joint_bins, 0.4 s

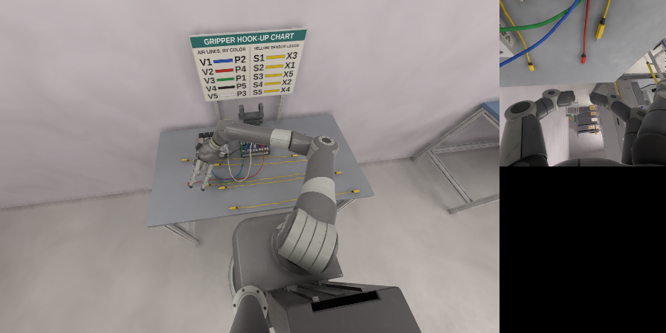R joints 38 106 86 108 117 -65 79, 507 348 983, -14 67 -73, -99 -6 13, 24, tips 0 -25 157, 30 125 157, 0 22 160, -30 125 157. Torso joints 909. Base. Camera 7 147 1763, 51 -8 -86, -15 -99 0

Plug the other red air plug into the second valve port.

113 139 110 120 97 153 136 40 128 128 128 128 128 128 128 128 128 128 128 128 127 128 128 128
